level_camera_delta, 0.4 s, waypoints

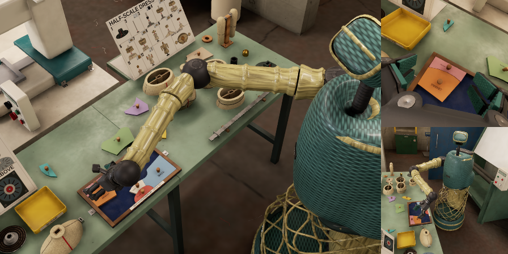R -366 1330 880, -59 73 34, 51 1 86, 112. Camera 2176, -2 76 65, 100 2 0

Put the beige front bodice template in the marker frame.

R525452555501511501500
